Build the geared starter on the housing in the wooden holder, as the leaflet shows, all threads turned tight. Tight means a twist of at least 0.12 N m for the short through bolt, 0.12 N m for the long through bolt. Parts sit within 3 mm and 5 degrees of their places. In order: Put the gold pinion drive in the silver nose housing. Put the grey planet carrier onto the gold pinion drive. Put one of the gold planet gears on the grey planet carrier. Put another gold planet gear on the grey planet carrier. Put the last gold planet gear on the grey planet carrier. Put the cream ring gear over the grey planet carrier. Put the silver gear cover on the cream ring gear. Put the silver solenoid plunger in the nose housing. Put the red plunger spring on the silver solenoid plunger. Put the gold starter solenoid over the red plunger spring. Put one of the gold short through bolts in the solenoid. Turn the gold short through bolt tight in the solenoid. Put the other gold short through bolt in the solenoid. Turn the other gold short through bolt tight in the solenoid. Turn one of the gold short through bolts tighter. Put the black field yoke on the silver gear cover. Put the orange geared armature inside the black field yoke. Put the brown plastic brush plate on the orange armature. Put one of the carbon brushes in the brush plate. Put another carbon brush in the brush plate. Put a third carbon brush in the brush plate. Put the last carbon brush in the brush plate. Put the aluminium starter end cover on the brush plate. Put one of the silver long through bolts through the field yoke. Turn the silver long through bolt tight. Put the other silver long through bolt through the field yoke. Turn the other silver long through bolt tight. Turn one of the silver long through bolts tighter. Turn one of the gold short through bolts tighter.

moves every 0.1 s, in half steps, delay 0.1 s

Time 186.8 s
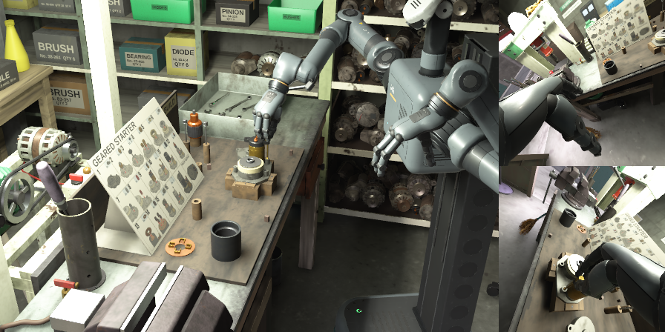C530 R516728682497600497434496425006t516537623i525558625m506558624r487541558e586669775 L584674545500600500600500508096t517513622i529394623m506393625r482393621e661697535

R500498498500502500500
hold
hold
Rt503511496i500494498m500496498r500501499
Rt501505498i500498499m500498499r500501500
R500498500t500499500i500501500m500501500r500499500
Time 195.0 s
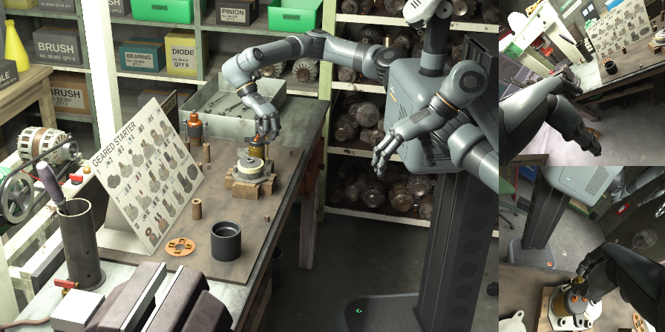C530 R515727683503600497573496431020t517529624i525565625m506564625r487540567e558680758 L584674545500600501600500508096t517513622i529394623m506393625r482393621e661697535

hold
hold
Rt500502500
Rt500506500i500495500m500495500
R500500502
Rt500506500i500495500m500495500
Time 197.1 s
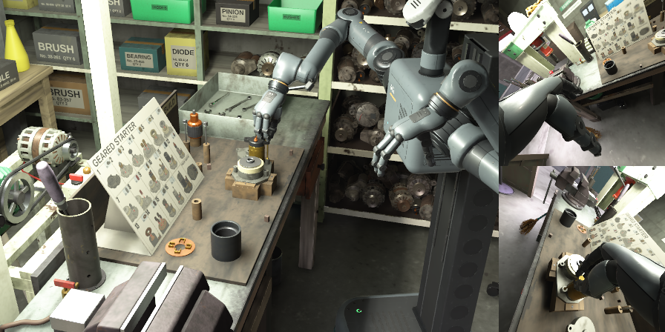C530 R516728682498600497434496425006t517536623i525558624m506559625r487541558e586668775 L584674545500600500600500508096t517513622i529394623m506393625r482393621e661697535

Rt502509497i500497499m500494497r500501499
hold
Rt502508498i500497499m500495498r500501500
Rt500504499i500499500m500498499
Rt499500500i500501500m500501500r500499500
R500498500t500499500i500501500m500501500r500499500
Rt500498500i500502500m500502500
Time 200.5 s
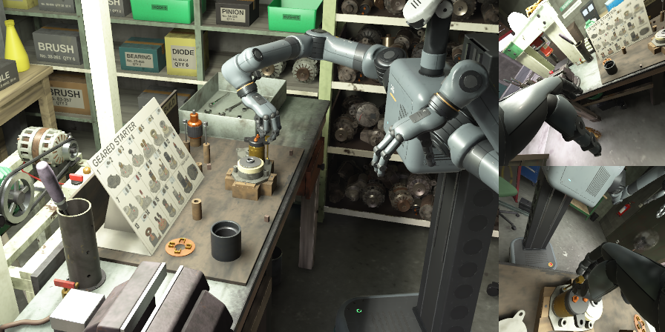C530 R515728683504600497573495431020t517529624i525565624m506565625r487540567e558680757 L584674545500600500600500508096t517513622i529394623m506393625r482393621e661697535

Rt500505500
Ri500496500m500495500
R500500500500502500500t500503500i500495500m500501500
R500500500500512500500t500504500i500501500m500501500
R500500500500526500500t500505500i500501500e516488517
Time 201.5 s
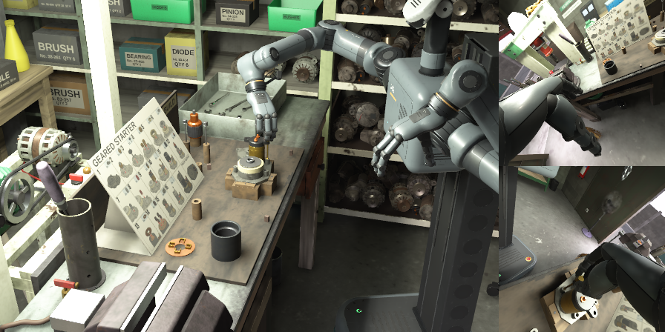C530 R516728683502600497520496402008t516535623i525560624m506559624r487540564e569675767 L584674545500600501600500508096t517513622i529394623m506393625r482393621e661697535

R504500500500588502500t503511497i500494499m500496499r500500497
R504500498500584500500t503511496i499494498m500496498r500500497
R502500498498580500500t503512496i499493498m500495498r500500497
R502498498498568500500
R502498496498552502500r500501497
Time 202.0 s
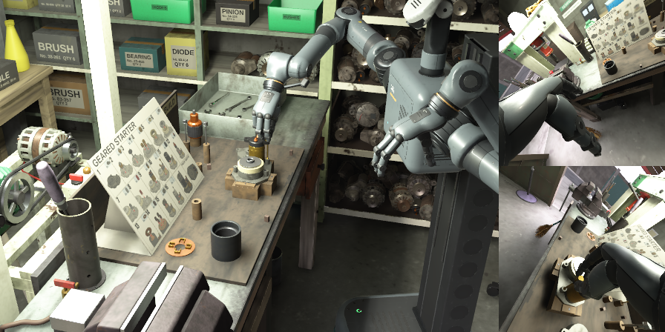C530 R516728683499600497442496419007t516536623i525560625m506558624r487540559e586667774 L584674545500600501600500508096t517513622i529394623m506393625r482393621e661697535

R502498496500530502500
hold
Rm500496498r500501499
hold
Rt503510497i500495498m500497499
Rt501504499i500498499m500499499
Rt500499500i500501500m500501500r500499500
Rt500499500i500501500m500501500
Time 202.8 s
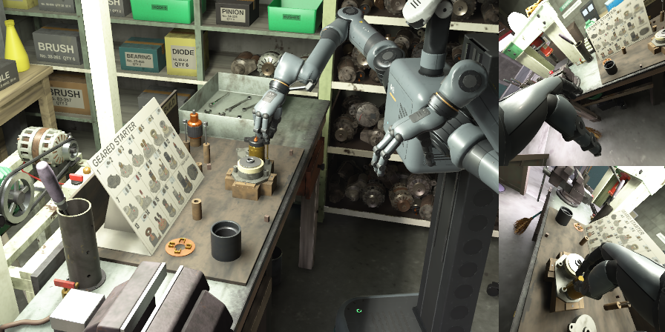C530 R516728683497600497432496427008t516535623i525560625m506558624r487542557e586667774 L584674546500600500600500508096t517513622i529394623m506393625r482393621e661697535

Rt500498500i500502500m500502500
Rt500498500i500502500m500502500
Rt500497500i500504500m500504500
Rm500503500
Rt501498500r500500504
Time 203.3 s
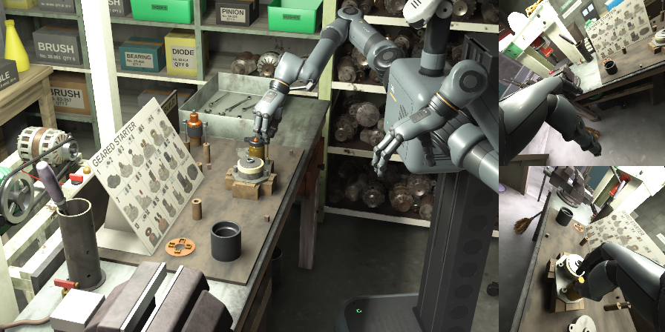C530 R516727682497600497432496427016t516531623i525563625m506562624r487541557e586667774 L584674545500600500600500508096t517513622i529394623m506393625r482393621e661697535

Rm500502500r500499505
Rt501499500r500500507
Rr500500506
hold
R500500502500492500500
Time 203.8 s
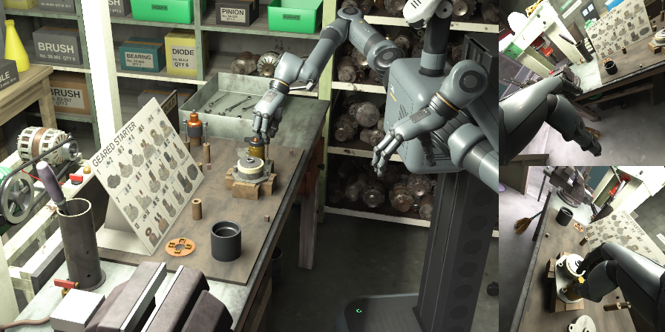C530 R516727682497600497432496427019t517529623i525565625m506564624r487540565e586667774 L584674545500600500600500508096t517513622i529394623m506393625r482393621e661697535

R500502502500478500500r500500501
R498502502500458500500r500500501
R498500502502438500500
R498498502502424500500
R498498500500416500500
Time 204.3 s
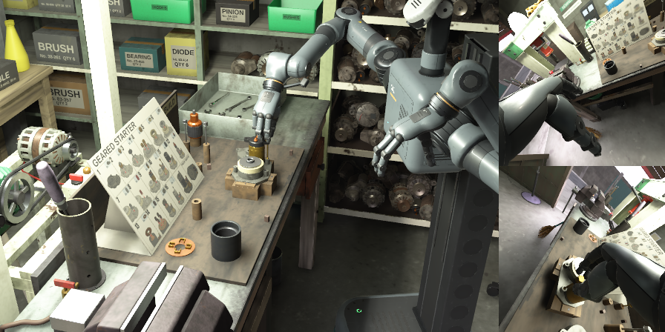C530 R516728683499600497470497405019t517529623i525565625m506565624r487540567e582668773 L584674545500600500600500508096t517513622i529394623m506393625r482393621e661697535

R498500498498412498500e439526474
R498500500500412498500
R498500500500410500500
R498500500502410500500
R496502500502422500500
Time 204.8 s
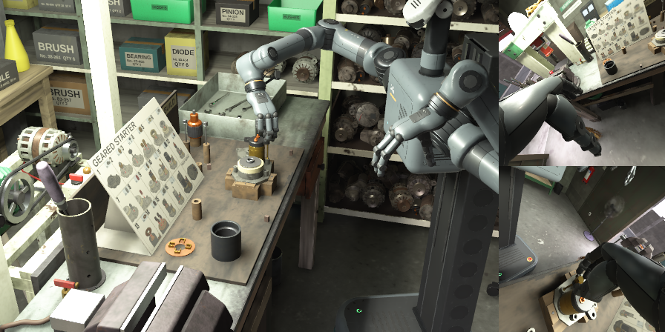C530 R516727683502600495541495409019t517529623i525565625m506565624r487540567e568675766 L584674545500600500600500508096t517513622i529394623m506393625r482393621e661697535

R496502502502440500500e454514458
R498502502502462500500
R500500502502484500500
hold
hold
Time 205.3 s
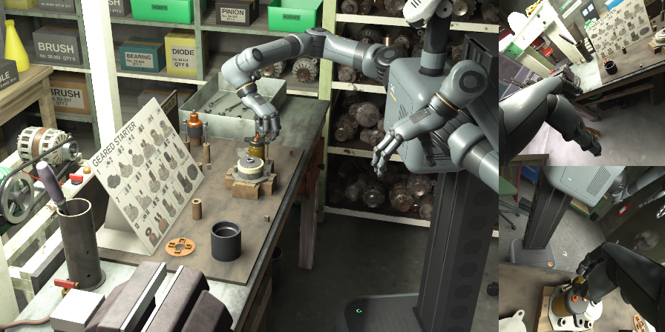C530 R515728683503600497573496432019t517529623i525565625m506565624r487540567e558679757 L584674545500600500600500508096t517513622i529394623m506393625r482393621e661697535

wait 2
R502500500t500504500i500495500m500496500
hold
Rt500504500i500495500
R500500500500502500500t500504500i500495500
R500500500500512500500t500504500i499495500m500501500
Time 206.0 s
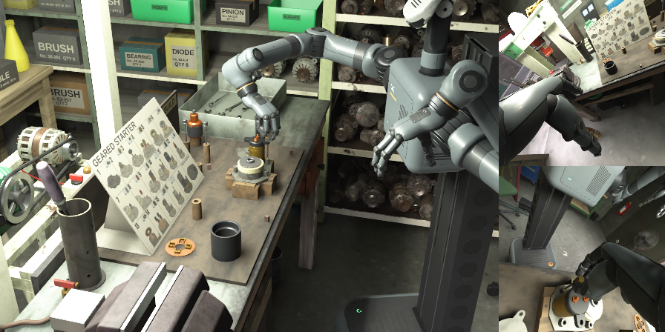C530 R515728683503600497573496431012t517533623i525561625m506562624r487540567e558679757 L584674545500600500600500508096t517513622i529394623m506393625r482393621e661697535

R500500500500526500500t500504500i500500499
R500500500500552500500t500501500i500497499m500499500
R502500500500574500500t501506498i500495498m500497499r500500499e557474547
R502498498498586500500t501510496i499492498m500494498r500500497
R502498498498588500500t502512496i499492498
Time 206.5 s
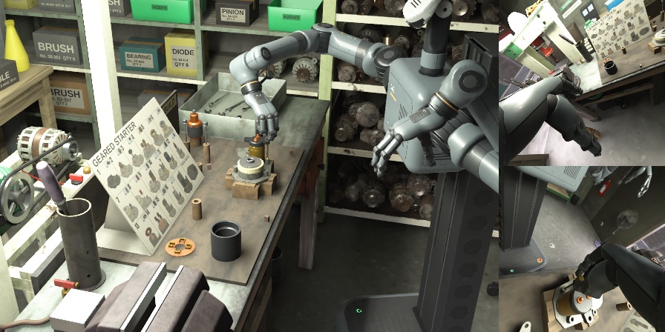C530 R516728683502600497543496410009t517536624i525559625m506561624r487540566e566676764 L584674546500600500600500508096t517513622i529394623m506393625r482393621e661697535

R502500498498588500500m500495498r500500497
R502500500500588502500i499492497r500500497
R500500500500584502500m500496499r500500497
R500500498498578500500i499491497r500500497
R500498498498566500500
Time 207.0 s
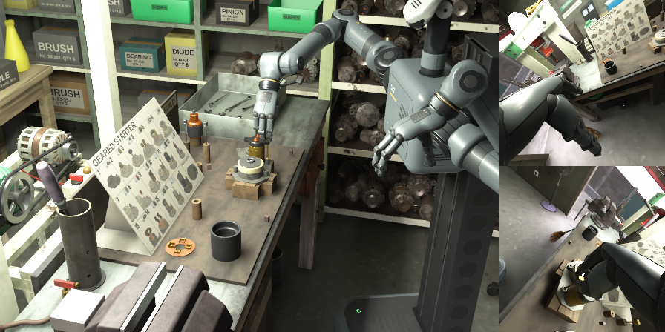C530 R516728683499600497465497406006t517536623i524558625m506559624r487541562e582668773 L584674545500600501600500508096t517513622i529394623m506393625r482393621e661697535

R500498498498552500500t501512496r500501497
R500498498498532500500
hold
Rt502509497i499494498m500498499r500501498
R498498500t502508497
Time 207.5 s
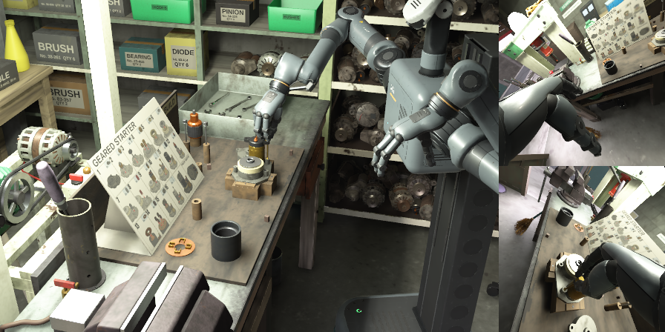C530 R516728682498600496432496427006t516536623i524557625m506559624r487541558e586667774 L584674545500600500600500508096t517513622i529394623m506393625r482393621e661697535

Rt502508498i500495498r500501499
Rt501504499i500498499m500499500
Rt500501500i500501500m500501500r500499501
R500498500500502500500t500499500
Rt500499500i500502500m500502500
Rt500498500i500502500m500503500
Rt500497500i500504500m500504500
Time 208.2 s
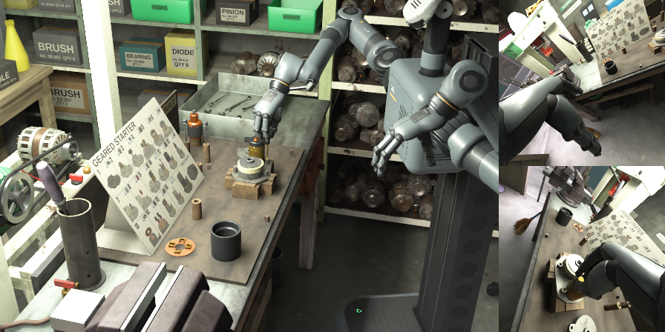C530 R516727682497600496432496427010t516534624i525559625m506560624r487541557e586667774 L584674545500600500600500508096t517513622i529394623m506393625r482393621e661697535

Rt500496500i501506500m500505500r500499504
Rt501497500i500504500m500502501r500499505
Rt501498500r500499506
Rm500499500r500500505
Rr500500504
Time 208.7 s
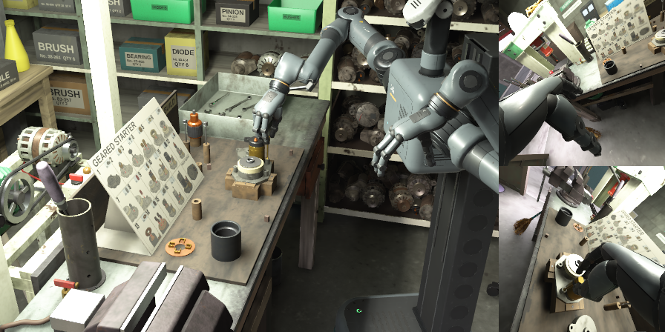C530 R516727682497600496431496427019t516530624i525565625m506565625r487540562e586667774 L584674545500600500600500508096t517513622i529394623m506393625r482393621e661697535

hold
R500502500500492500500
R500502502502480500500r500500501
R498500502502460500500
R498500502500438500500e479494490
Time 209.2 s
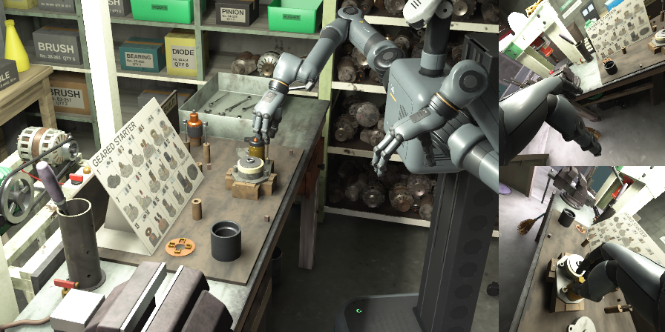C530 R516728682498600497437496423019t517529624i525565625m506564624r487540566e586667774 L584674545500600500600500508096t517513622i529394623m506393625r482393621e661697535

R498500502500424500500
R498498500500416500500
R498498498500412500500
R498498498500410500500
R498500500500412500500
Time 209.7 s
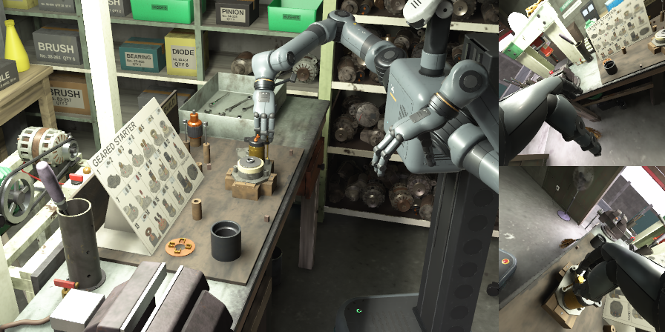C530 R516728683500600496500496400019t517529624i525565625m506564624r487540567e576670770 L584674545500600500600500508096t517513622i529394623m506393625r482393621e661697535

R496502502500412498500e431530452
R496502502502420498500
R498500500502436500500
R500502500502460500500
R500502502502482500500
